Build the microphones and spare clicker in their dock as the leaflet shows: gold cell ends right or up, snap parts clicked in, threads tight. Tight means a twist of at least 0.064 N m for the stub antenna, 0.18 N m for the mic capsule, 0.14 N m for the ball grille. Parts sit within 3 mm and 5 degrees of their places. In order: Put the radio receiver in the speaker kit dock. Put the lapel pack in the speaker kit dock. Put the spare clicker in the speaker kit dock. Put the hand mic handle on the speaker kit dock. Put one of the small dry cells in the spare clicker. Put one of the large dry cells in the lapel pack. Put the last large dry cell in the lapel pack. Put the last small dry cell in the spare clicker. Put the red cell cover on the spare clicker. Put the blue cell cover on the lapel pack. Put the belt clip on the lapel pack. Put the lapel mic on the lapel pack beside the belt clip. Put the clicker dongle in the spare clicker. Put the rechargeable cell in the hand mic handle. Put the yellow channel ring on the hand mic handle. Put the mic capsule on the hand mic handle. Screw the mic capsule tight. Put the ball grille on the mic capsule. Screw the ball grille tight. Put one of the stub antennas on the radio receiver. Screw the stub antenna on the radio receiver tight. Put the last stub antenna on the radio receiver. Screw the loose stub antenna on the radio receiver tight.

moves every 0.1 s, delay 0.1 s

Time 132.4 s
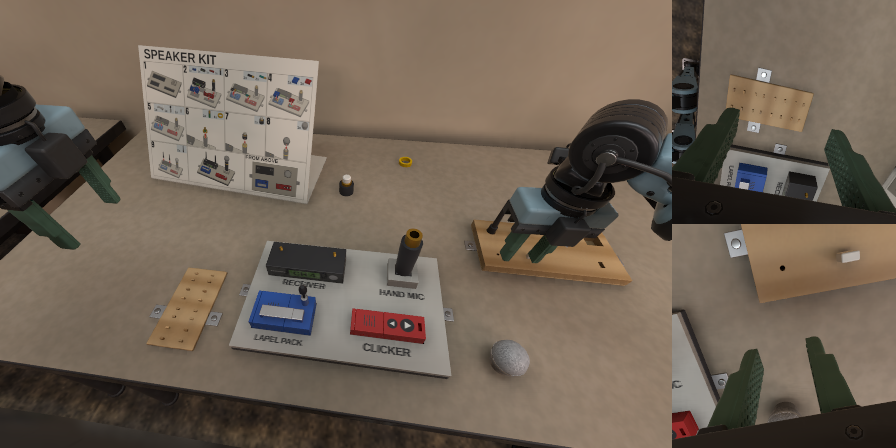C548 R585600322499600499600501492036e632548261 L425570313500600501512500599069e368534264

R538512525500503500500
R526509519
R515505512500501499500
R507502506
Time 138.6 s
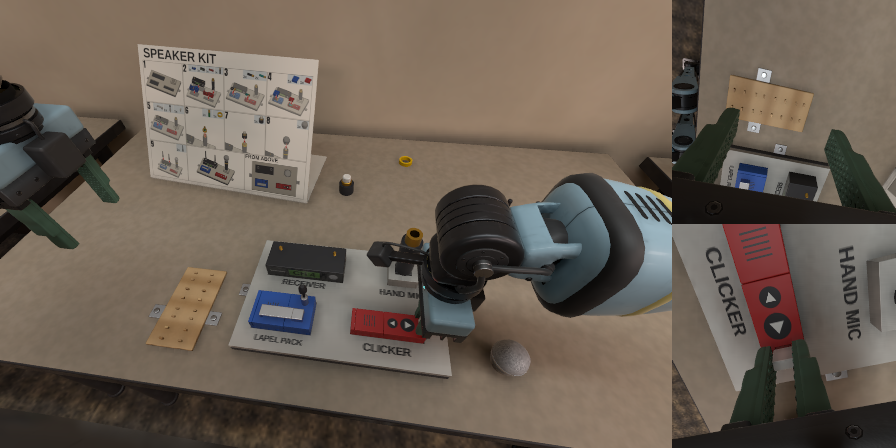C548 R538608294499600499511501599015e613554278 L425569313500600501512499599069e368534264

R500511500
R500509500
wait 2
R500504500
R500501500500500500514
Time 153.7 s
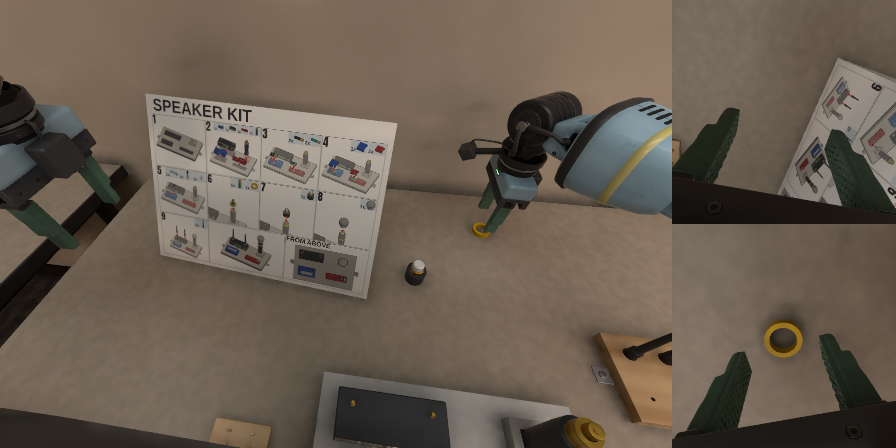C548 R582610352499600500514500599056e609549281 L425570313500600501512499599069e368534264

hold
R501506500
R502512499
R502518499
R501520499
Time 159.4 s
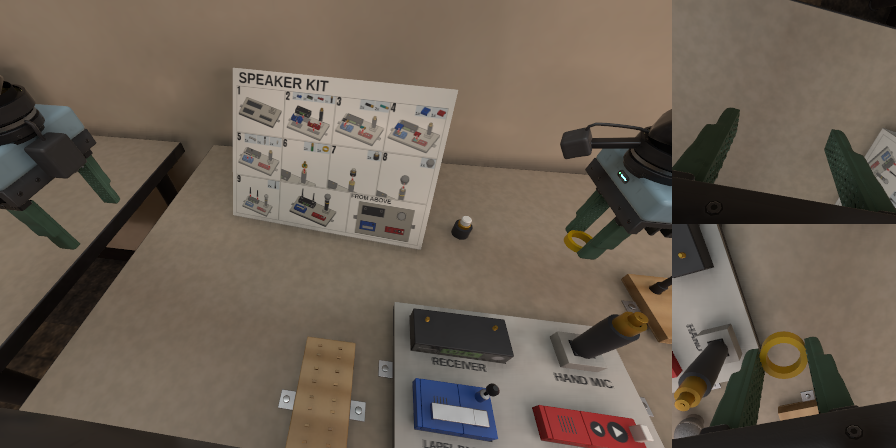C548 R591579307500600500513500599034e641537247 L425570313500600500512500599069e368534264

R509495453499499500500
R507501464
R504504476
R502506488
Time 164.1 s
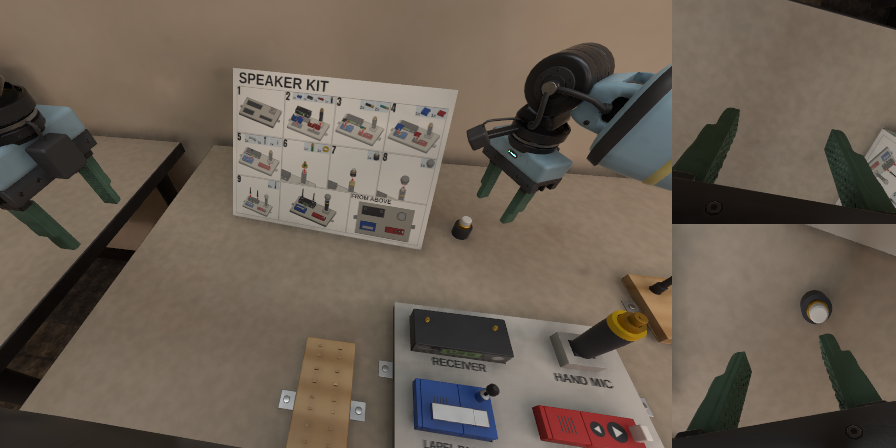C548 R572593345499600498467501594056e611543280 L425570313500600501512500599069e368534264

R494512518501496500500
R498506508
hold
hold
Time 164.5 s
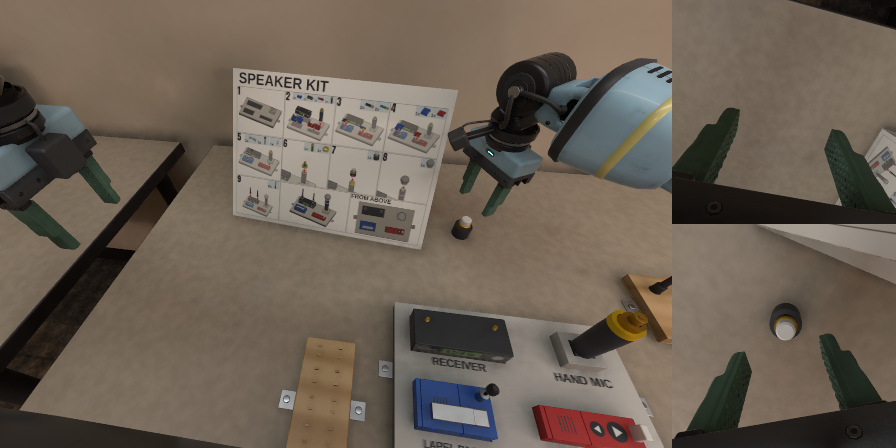C548 R571597350499600499463501593056e607544283 L425570313500600501512499599069e368534264

R501506501501500500500
R501512501
R500517501
R500519500
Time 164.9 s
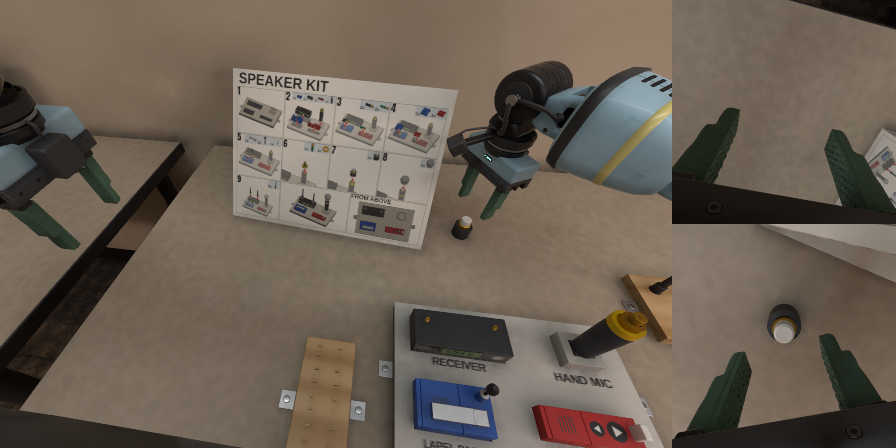C548 R571601351499600500463500593056e607546283 L425570313500600501512499599069e368534264

R500520500
R500519500
R500520500
R500520500
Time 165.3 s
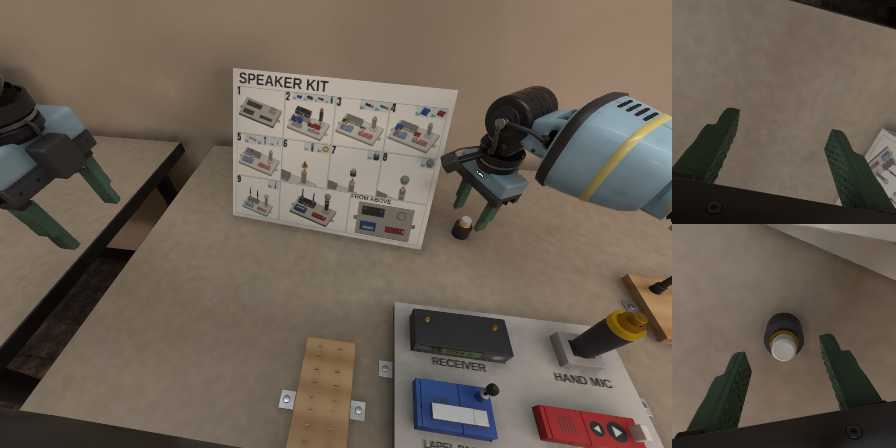C548 R571610351499600500463500593056e606551283 L425570313500600501512499599069e368534264

R500520500
R500519500
R500515500
R500511500
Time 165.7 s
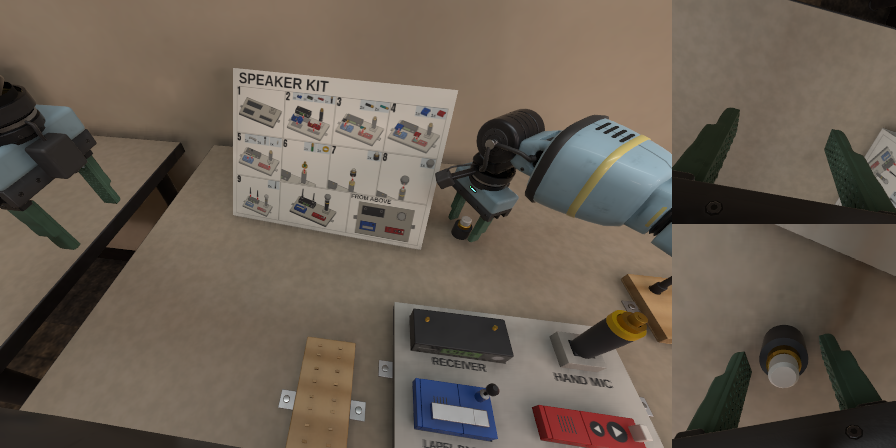C548 R571618351499600499463500593056e605554282 L425570313500600501512499599069e368534264

hold
hold
hold
R501500500500500500460
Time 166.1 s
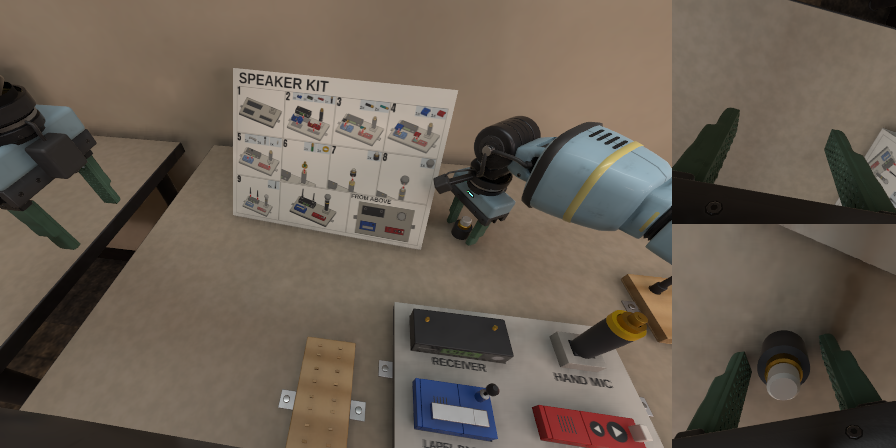C548 R571619351499600500463500593056e605555282 L425570313500600501512499599069e368534264

R500500500500500499460
R500500500500500500460
R500500500500500500464
hold
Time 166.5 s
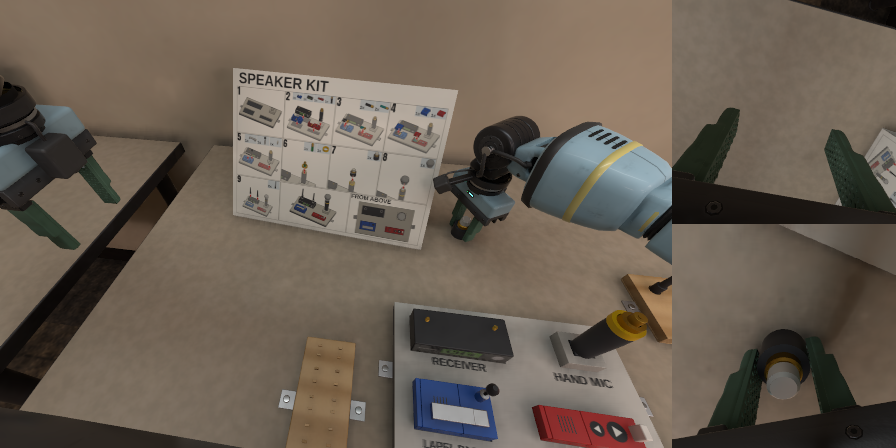C548 R571619351499600500463500593036e605555282 L425570313500600501512499599069e368534264

hold
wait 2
R500496500
R500491500
R500484500
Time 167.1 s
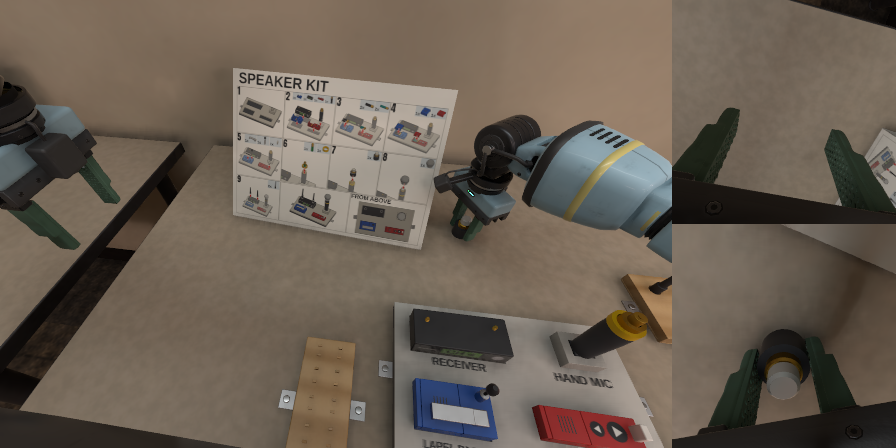C548 R571617351499600500463500593035e605554282 L425570313500600501512500599069e368534264

R500477500
R499470500
R500466500500499500500
R501465498500498500500
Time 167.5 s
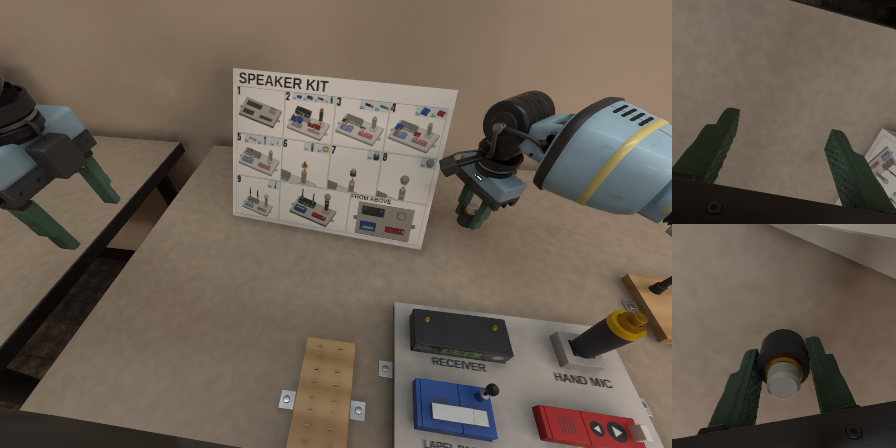C548 R571605351499600500463500593035e607549282 L425570313500600501512499599069e368534264

R502466493500495500500
R506468484500489500500
R510470473500482500500
R515474461499473500500
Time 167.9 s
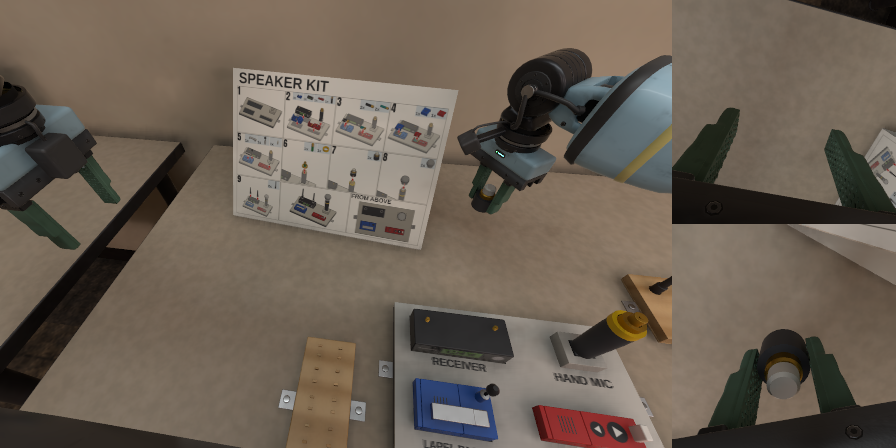C548 R574591344499600501448499586035e614542278 L425570313500600500512500599069e368534264

R518477451499466500500e539488467
R519479446499462500500
R520480443499460500500
R521482442499459500500
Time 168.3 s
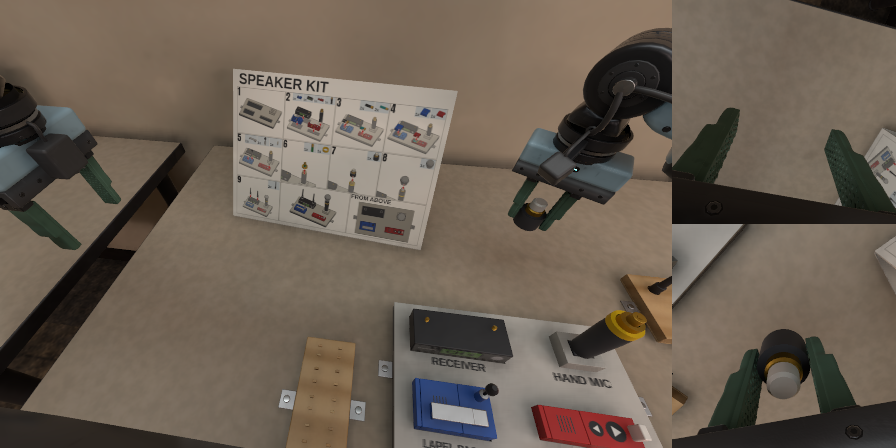C548 R582582321500600501411499546035e631539263 L425570313500600500512500599069e368534264

R521484442499459500500
R521488443498460500500
R520492446499462500500
R516498455499468500500
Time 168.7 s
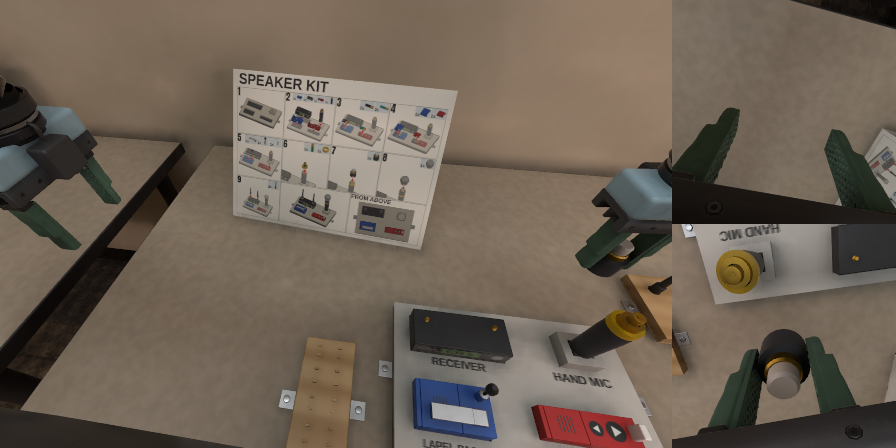C548 R591577297499600501401499488035e643539243 L425570313500600500512500599069e368534264

R512504466499476500500
R507507480499486500500
R503507490499493500500
hold
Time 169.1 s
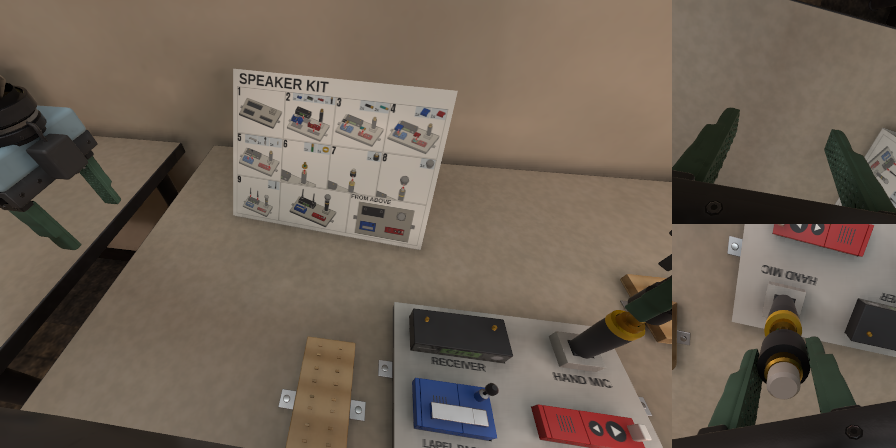C548 R595579287499600500407499464035e647540233 L425570313500600501512499599069e368534264

hold
R501500500
hold
R500501500
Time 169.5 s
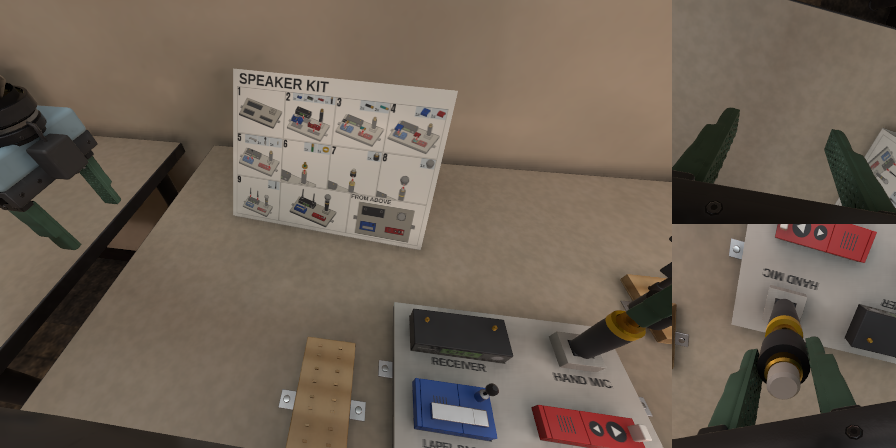C548 R595579287499600499407499464035e647540232 L425570313500600501512499599069e368534264

R500503500
R500505500
R500505500
R500506500
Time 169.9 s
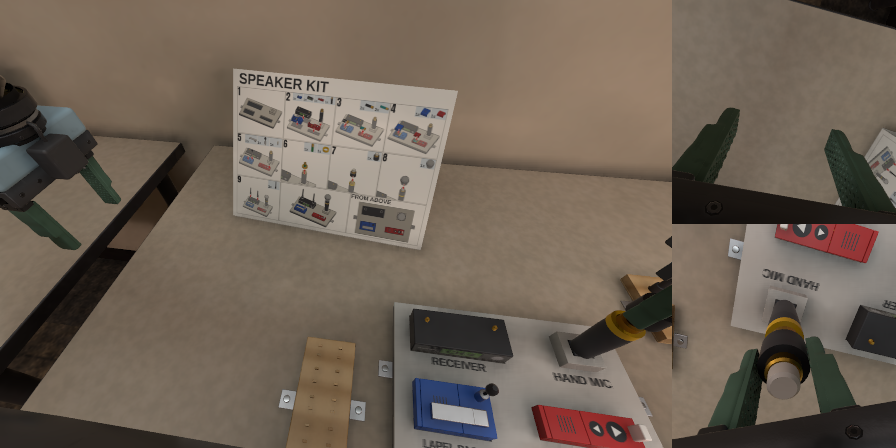C548 R595581287499600499407499464035e647541232 L425570313500600501512499599069e368534264

R500506500
R500506500
R500505500
R500503500
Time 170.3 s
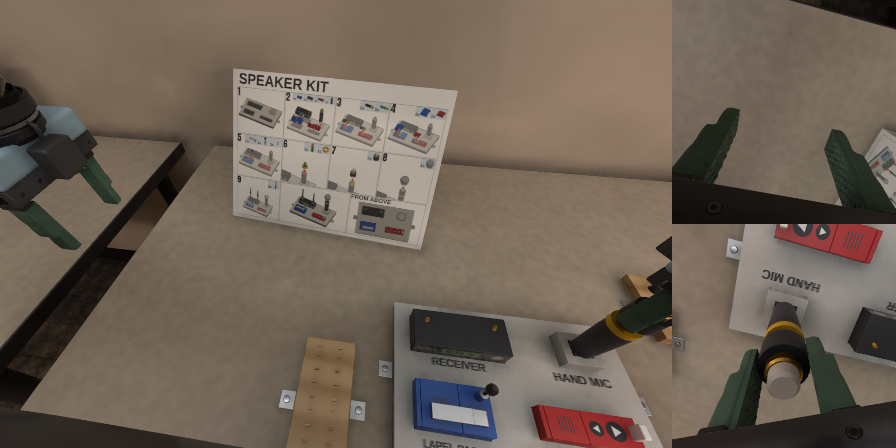C548 R595584287499600499407499464035e647541232 L425570313500600501512499599069e368534264

R500503500
R500503500
R500503500
R500503500500499500500
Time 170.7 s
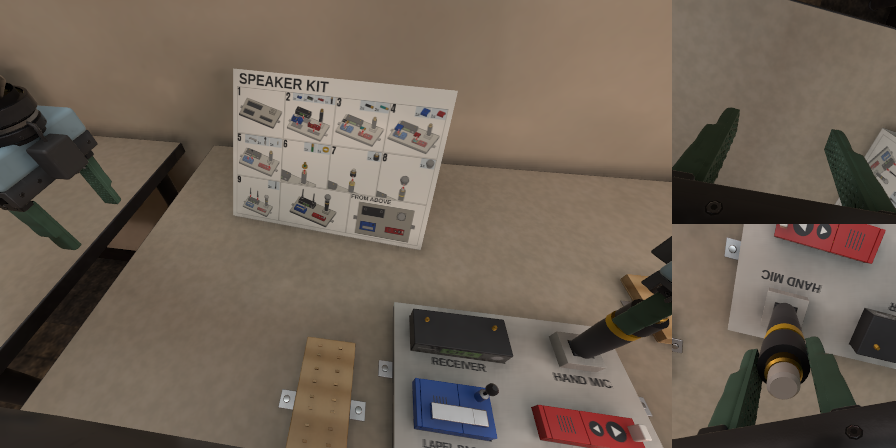C548 R595585287499600499407499464035e647542232 L425570313500600501512499599069e368534264

hold
R501501500
hold
hold
R501501500500522500500e500498500
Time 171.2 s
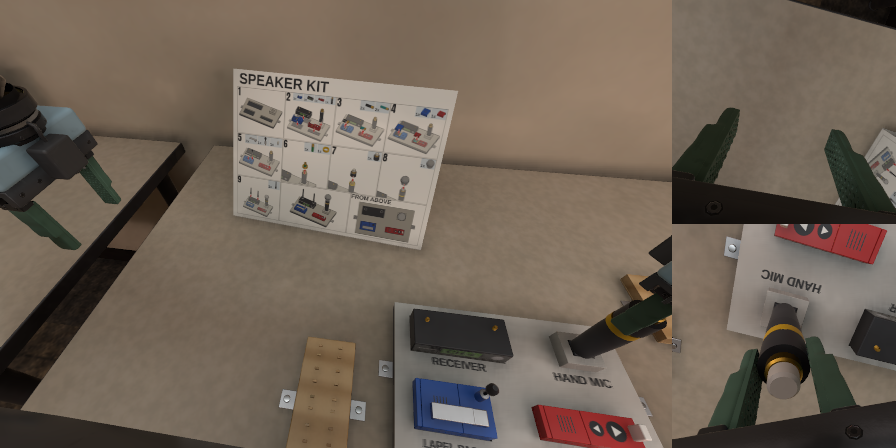C548 R595585287499600499407499463035e647542232 L425570313500600501512499599069e368534264

R501501500500544500500
R501501500500553500500
R500501500500553500500e500497500
R500501500500553500500
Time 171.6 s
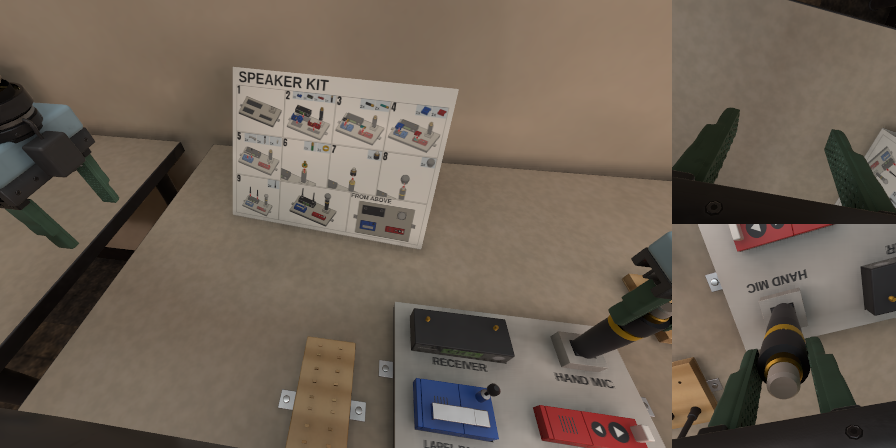C548 R595584286499600499406500534035e647540231 L425569313500600501512499599069e368534264

R500501500501552500500
R500501500501553500500
R500501500500553500500
R500501500500553500500e500498500
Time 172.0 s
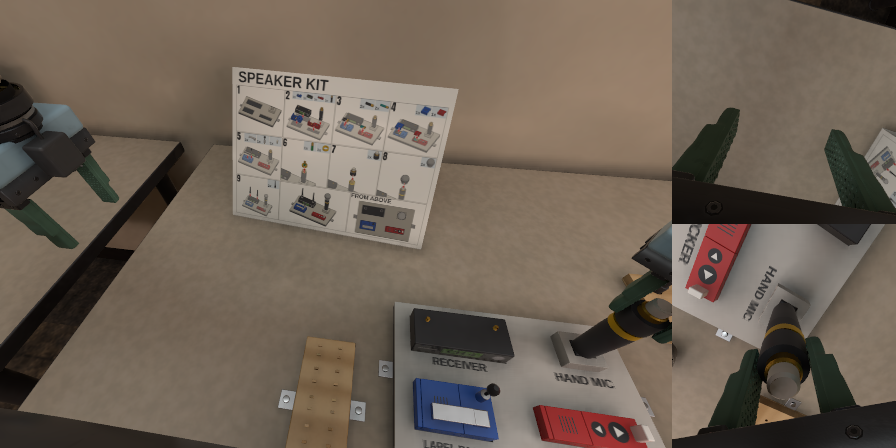C548 R595584286499600499457500591035e647540231 L425569313500600501512499599069e368534264

R500501500501552500500
R500501501501552500500
R500501501500552500500
R500501501500553500500e501498499
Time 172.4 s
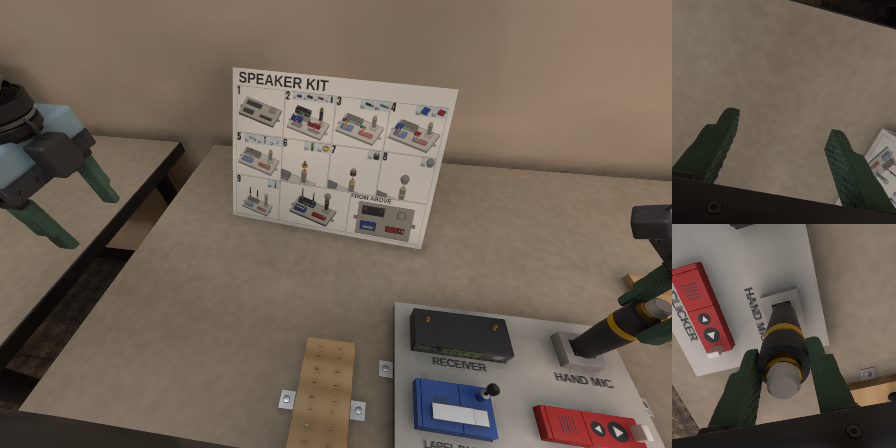C548 R595585286499600499534501594035e647540231 L425569313500600501512499599069e368534264

R500501501501553499500
R500501501501552499500
R500500501500552500500
R500500501500553500500
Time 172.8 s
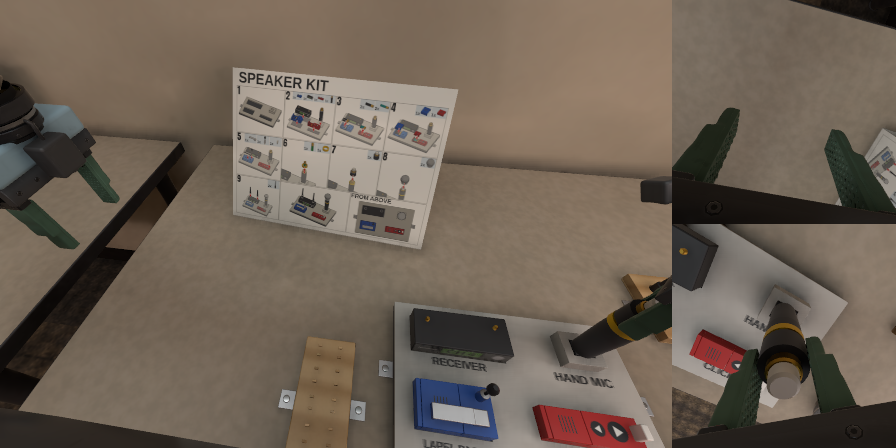C548 R595585286499600499591501542035e647540231 L425569313500600501512499599069e368534264

R500500501500552499500e500497501
R500500501500553499500
R501500501500553499500
R501500501500552499500
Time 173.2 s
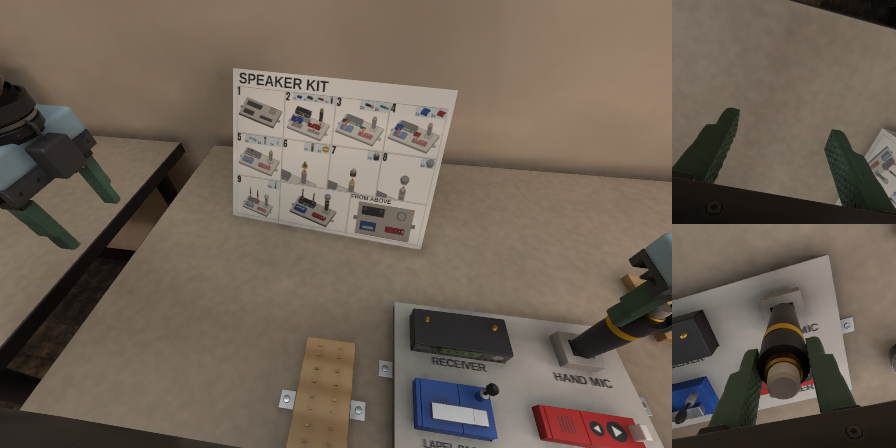C548 R595585286499600499594500465035e647540231 L425570313500600501512499599069e368534264

R501500501500553499500
R501500501500553499500e500497501
R501500501500553499500
R501500501500552499500
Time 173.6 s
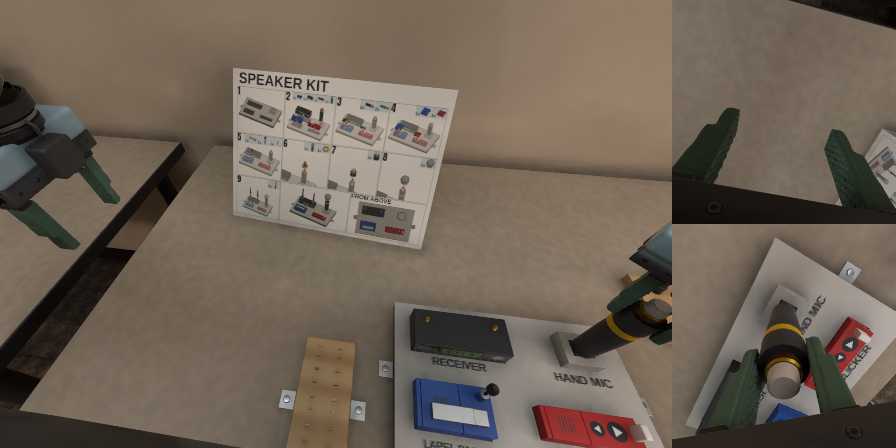C548 R595585286499600499541500409035e647539231 L425570313500600501512499599069e368534264

R501500501500552499500
R501500501500553499500
R501500501500549500500e500497500
R501500500500530500500
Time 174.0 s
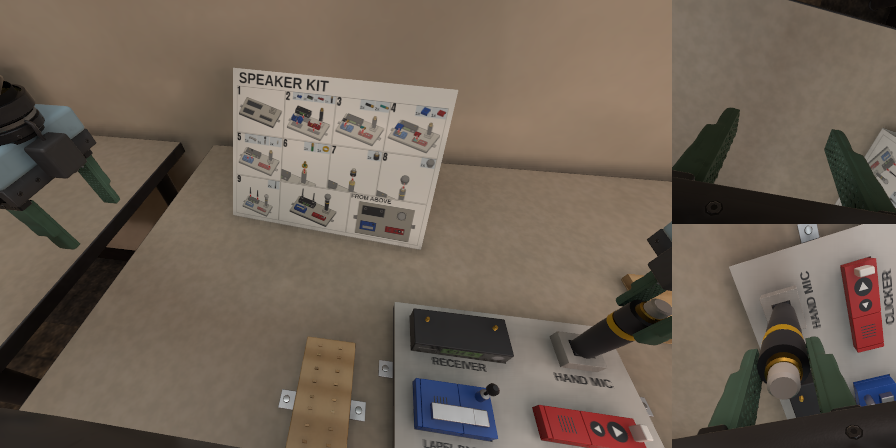C548 R595585286499600499466499406035e647539231 L425570313500600501512499599069e368534264

R501500500500511500500
hold
hold
R501500500500477500512
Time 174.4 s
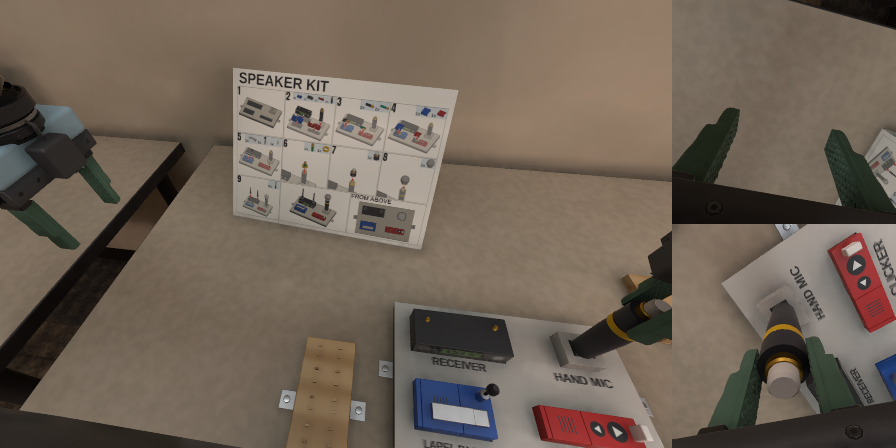C548 R595585286499600499457499410035e647539231 L425570313500600501512499599069e368534264

R501500500500454500500
R501500500500445500500
R500500500500444500500
R500500500500444499500e500498501
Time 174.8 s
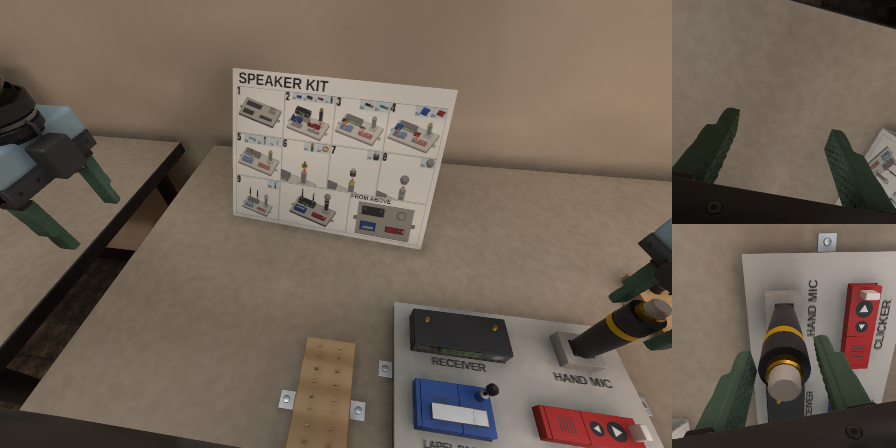C548 R595585286499600499531499405047e647540231 L425570313500600501512499599069e368534264

R500500501500444499500
R500500500500444500500
R500500500500445500500
R500500500500445500500
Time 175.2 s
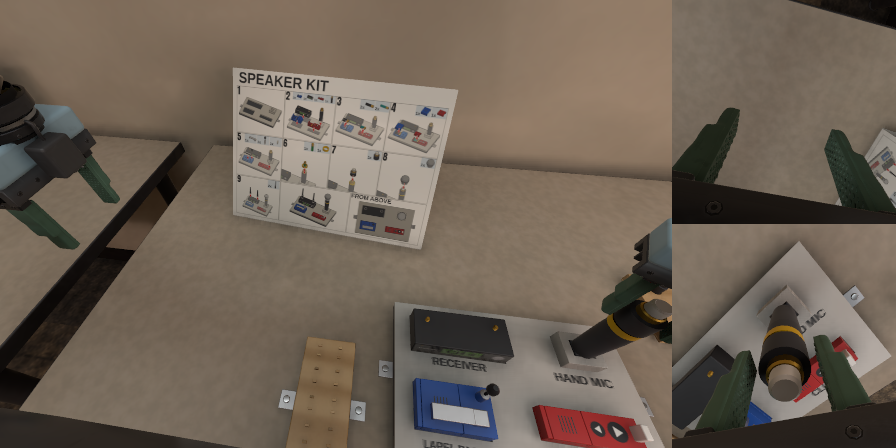C548 R595585286500600499591500459047e647540231 L425569313500600501512499599069e368534264

R500500500500444500500e499498501
R500500500500444500500
R500500500500445500500
R500500499499445500500
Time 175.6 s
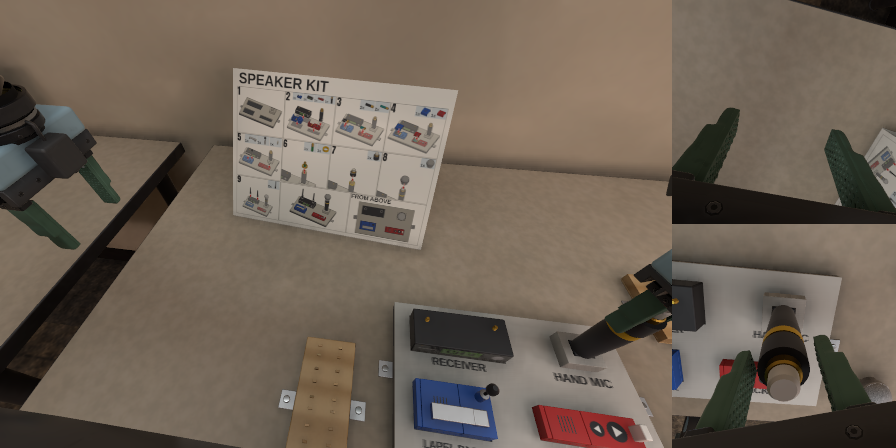C548 R595585287500600500592500540047e647540231 L425570313500600501512499599069e368534264

R500499500500444500500
R500500500500444500500e500498500
R500500500500445500500
R500500500500445500500
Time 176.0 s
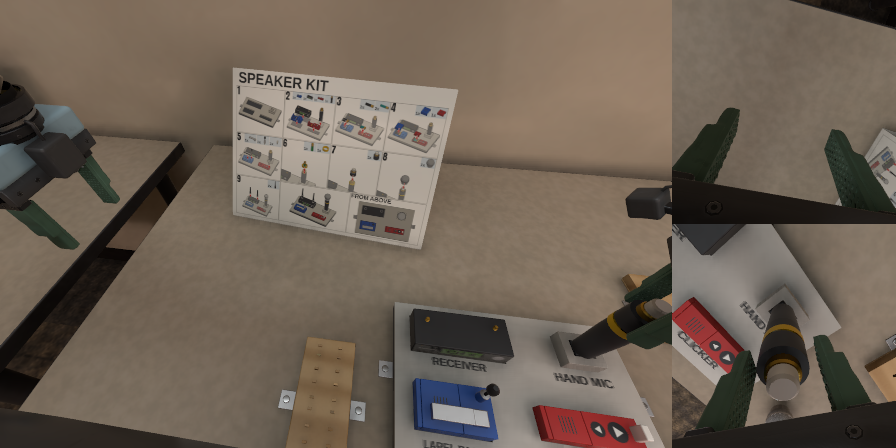C548 R595584286500600500532500595047e647539231 L425569312500600500512500599069e368534264

R500500500500445500500
R500500500500444500500
R500500500499444500500e501498499
R500500500499444500500
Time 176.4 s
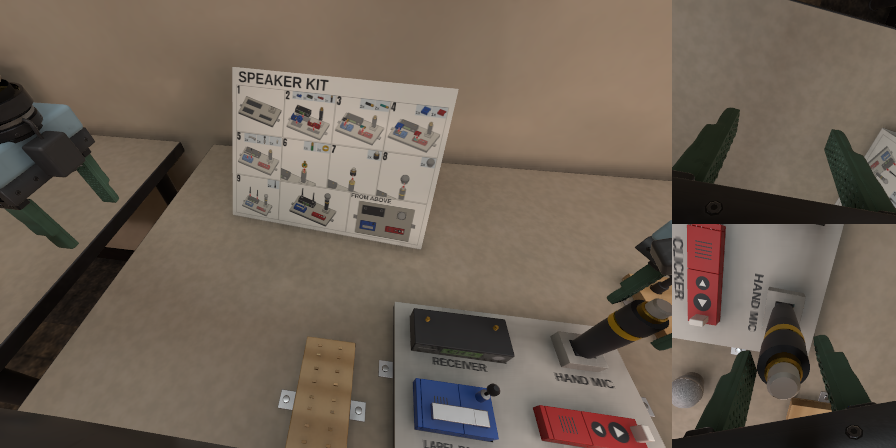C548 R595585286499600500451500587047e647540231 L425569313500600501512499599069e368534264

R500500500500445500500
R500501500500445500500
R500500500500452500460
R500500500500491500460
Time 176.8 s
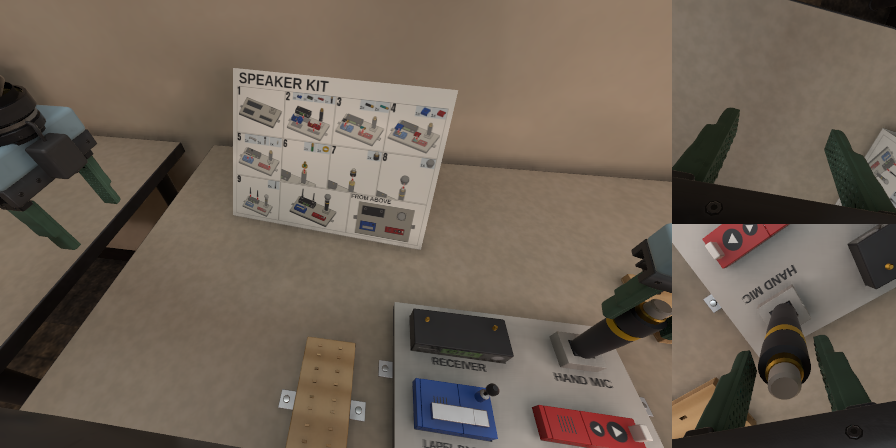C548 R595585286499600500404499527039e647541231 L425570313500600500512500599069e368534264

R500500500500532500461e500497500
R500500500500552500500
R500500500500556500500
R500500500500556500500
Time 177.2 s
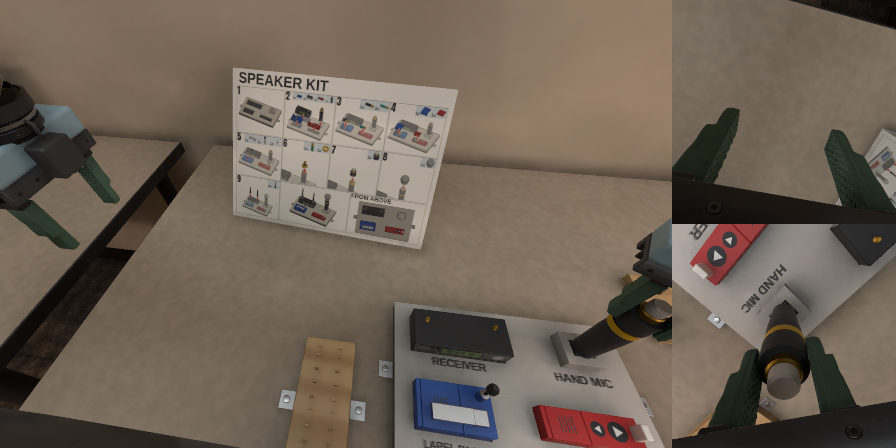C548 R595585286499600500438500578035e647541231 L425569313500600501512499599069e368534264

R500500500500555500500
R500500500500556500500e500497500
R500500500500556500500
R500500500500556500500
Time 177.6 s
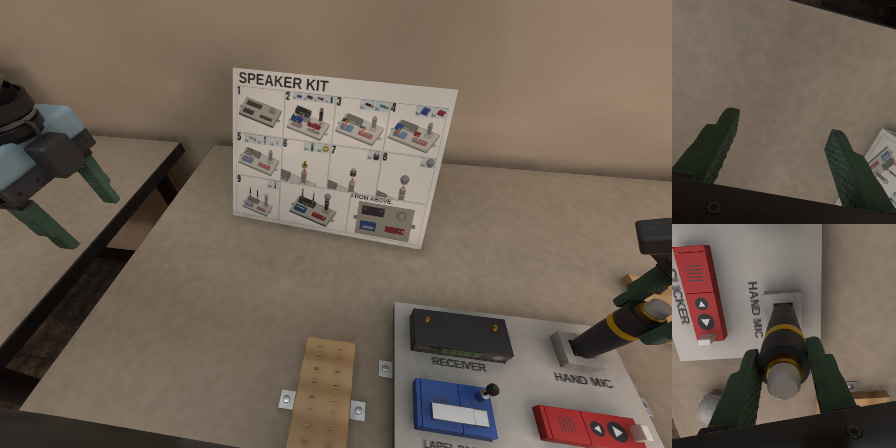C548 R595585286499600500517501599035e647540231 L425569313500600501512499599069e368534264

R500500500500555500500
R500500500500555500500
R500500500500556500500e500497500
R500500500500556500500
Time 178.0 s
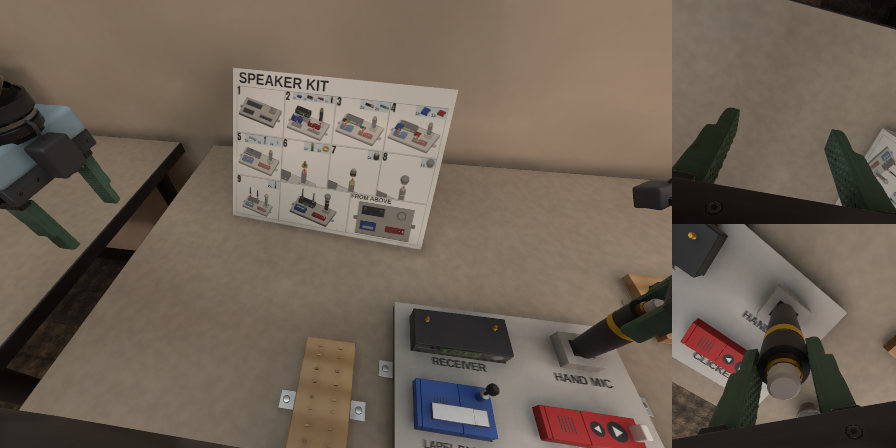C548 R595585286499600499584501554035e647540231 L425570313500600501512499599069e368534264

R500500500500556500500
R500500500500556500500
R501500500500556500500e499497501
R501500501500555500500
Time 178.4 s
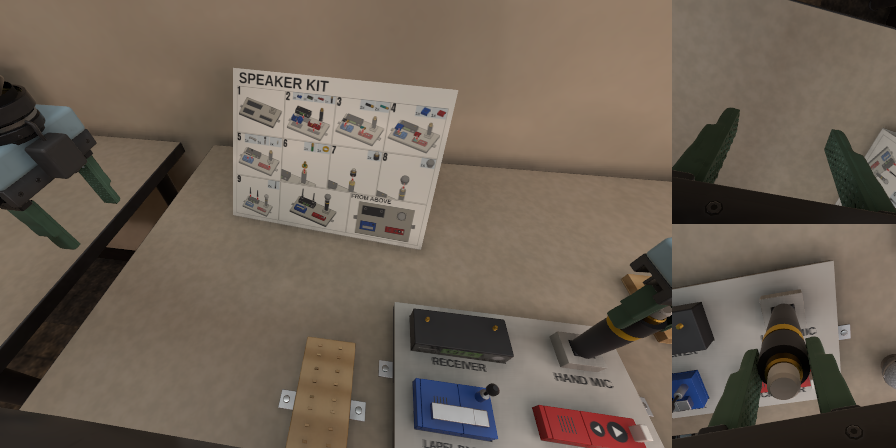C548 R595585286499600499597500474035e647540231 L425570313500600501512499599069e368534264

R501500500500556500500
R501500500500556500500
R501500500500556500500
R501500500500556500500e500497500
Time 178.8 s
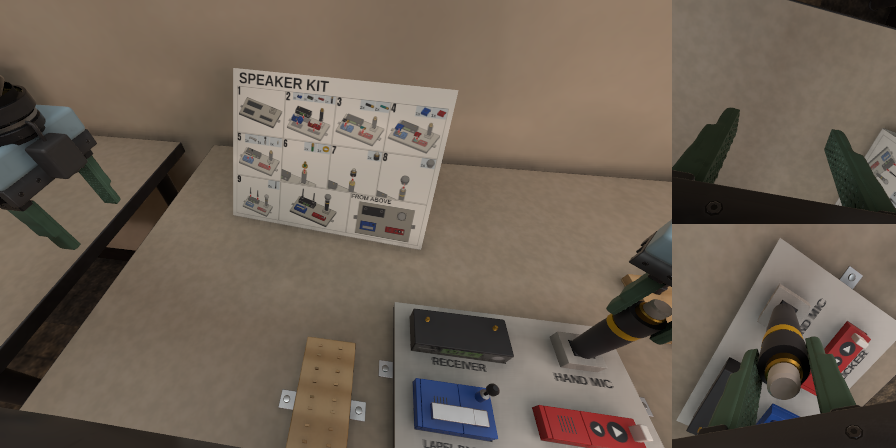C548 R595585286499600499546500411035e647540231 L425570313500600501512500599069e368534264

R501500500500556500500
R501500500500556500500
R501500500500551500500
R501500500500532500500
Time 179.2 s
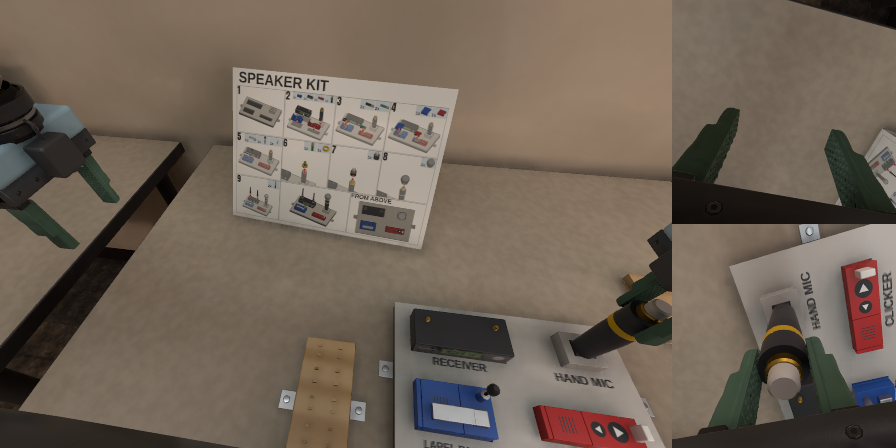C548 R595585286499600499467499406035e647539231 L425569313500600501512499599069e368534264

R501500500500512500500
hold
hold
R501500500500477500512
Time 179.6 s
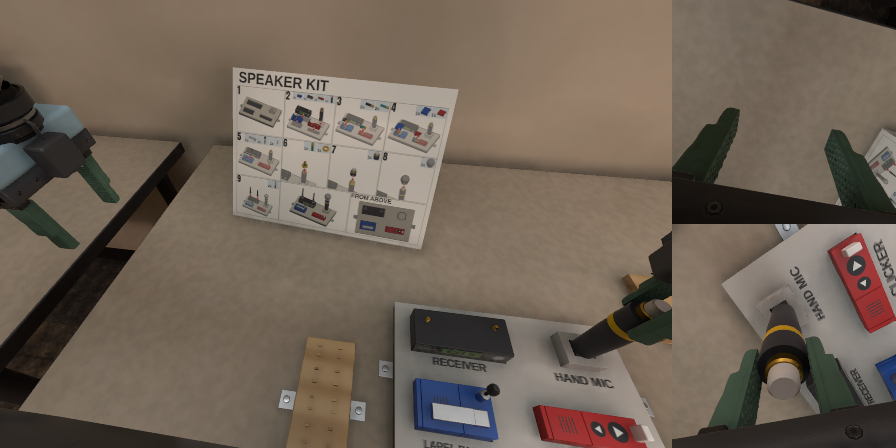C548 R595585286499600499457499410035e647539231 L425569313500600501512499599069e368534264

R501500500500454500500e500498500
R500500500500444500500
R500500500500444500500
R500501500500445500500
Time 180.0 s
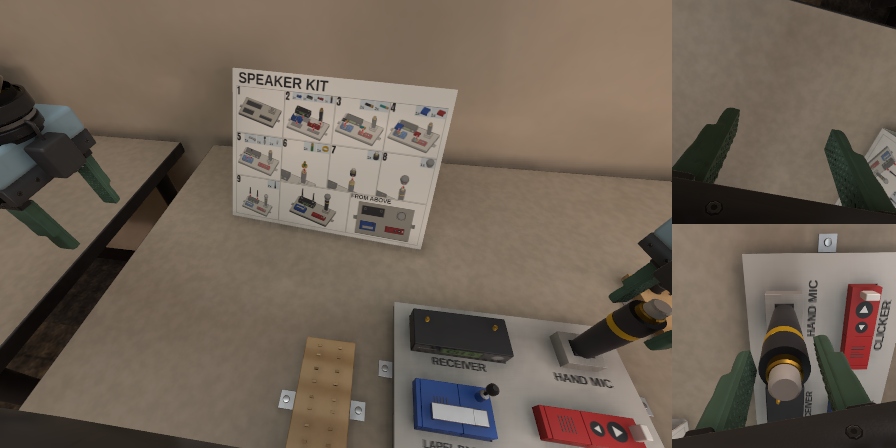C548 R595585286499600499530499405047e647539231 L425569313500600501512499599069e368534264

R500500500500444500500
R500500500500445500500e501498499
R500500500500445500500
R500499500500444500500
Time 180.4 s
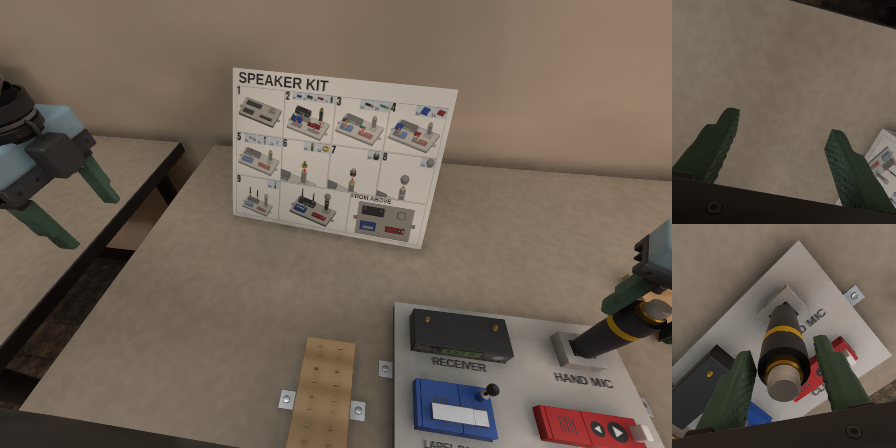C548 R595585286499600499591500458047e647539231 L425569313500600501512500599069e368534264

R500500500500444500500
R500500500500444500500
R500500500500445500500e500498500
R500500500500444500500
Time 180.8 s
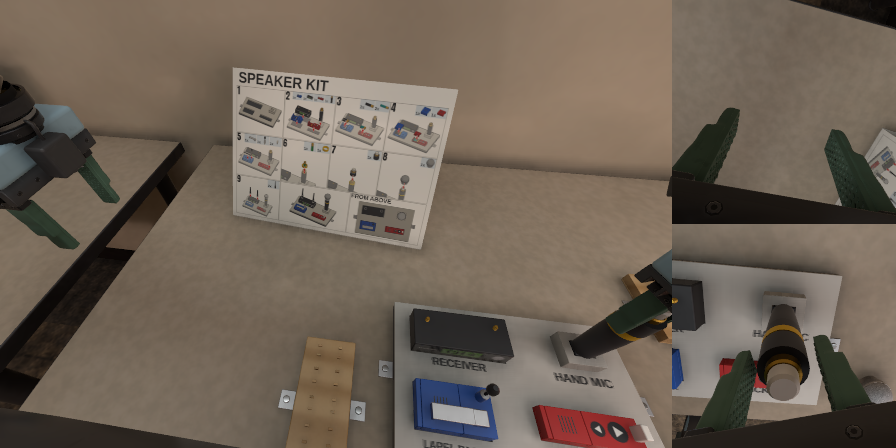C548 R595585286500600499592501540047e647540231 L425569313500600501512499599069e368534264

R500500500500445500500
R500501500500445500500
R500500500500445500500
R500500499500444500500e500499499
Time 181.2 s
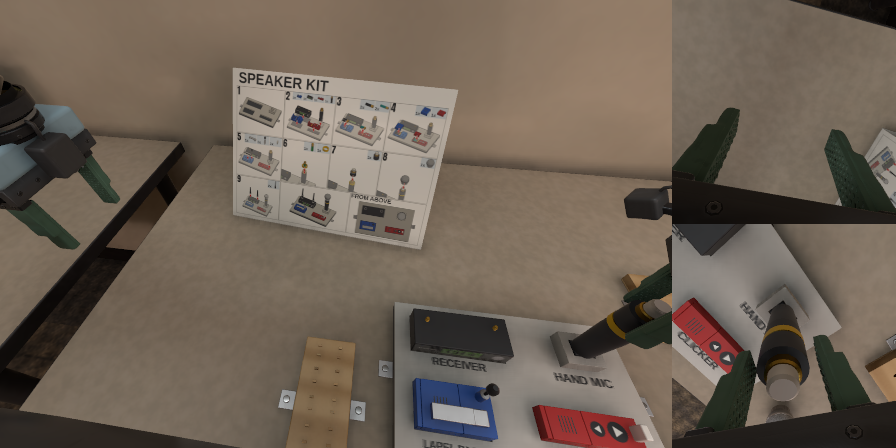C548 R595585286500600500532500595047e647541231 L425570313500600501512499599069e368534264

R500500500500444500500
R500500500500445500500
R500500500499445500500
R500499500500444500500e499499501
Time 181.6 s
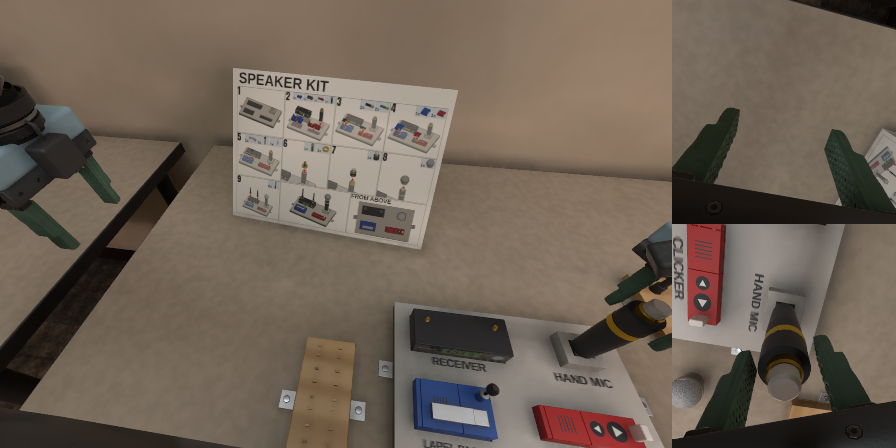C548 R595585286500600500451500587047e647541231 L425570313500600501512499599069e368534264

R500500500500444500500
R500500500500445500500
R500500500499452500460
R500501500500490500460
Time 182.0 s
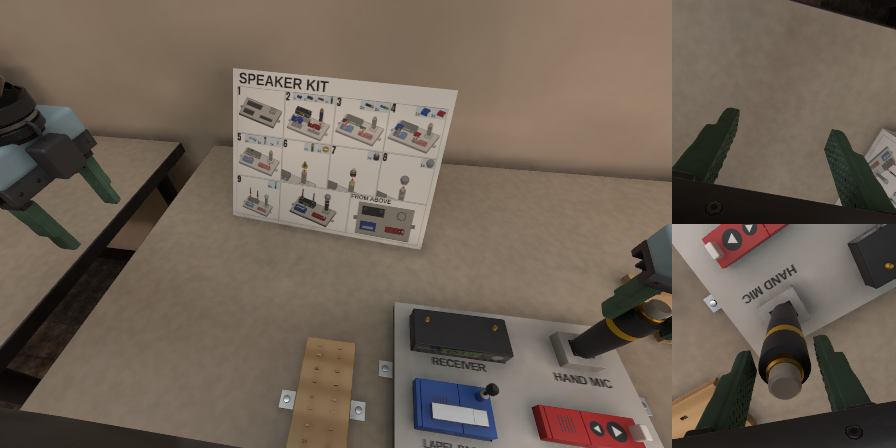C548 R595585286499600499404499527047e647541231 L425570313500600501512499599069e368534264

R500500500500532500460e500497500
R500500500500552500465
R500500500500556500500
R500500500500556500500
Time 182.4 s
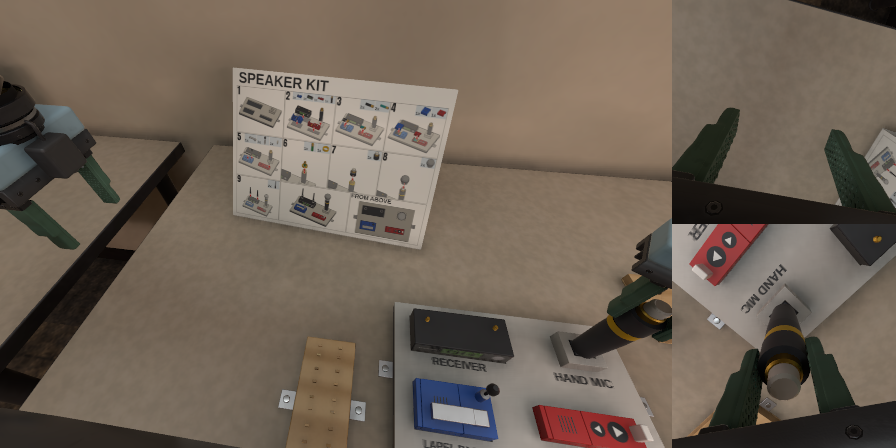C548 R595585286499600500437500578035e647541231 L425569313500600501512499599069e368534264

R500500500500556500500e500497500
R500500500500555500500
R500500500500555500500
R500500500500556500500
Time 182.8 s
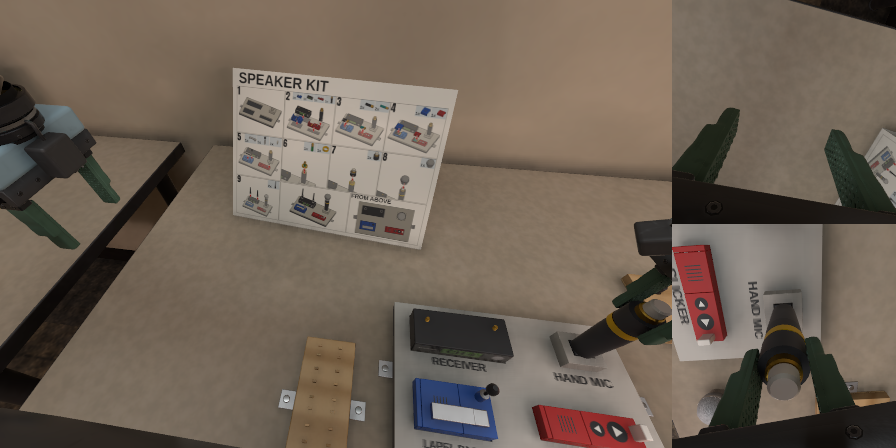C548 R595585286499600499515501599035e647540231 L425570313500600501512499599069e368534264

R500500500500556500500
R500500500500556500500e500497500
R500500500500555500500
R500500500500555500500
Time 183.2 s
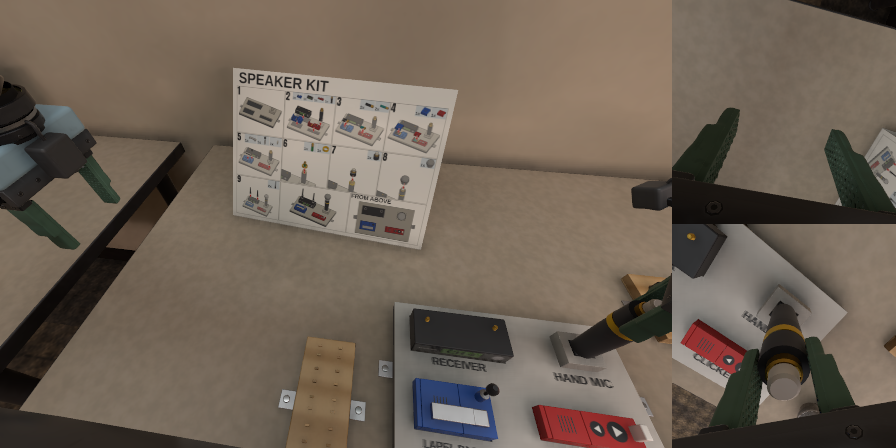C548 R595585286499600499584501555035e647540231 L425570313500600501512499599069e368534264

R500500500500556500500
R500500500500556500500
R500500500500556499500e500497501
R500500500500556499500
